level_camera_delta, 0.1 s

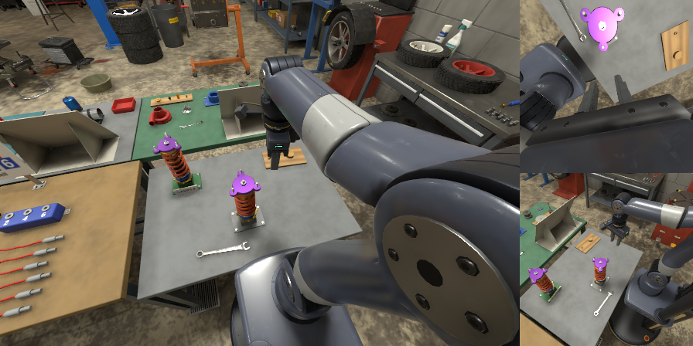R 39 390 354, -1 100 1, -2 -1 100, 32. Base. Head -16 52. Camera 802, 0 78 62, 100 0 0

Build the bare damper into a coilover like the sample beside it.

R515491498500500499500 B500500500
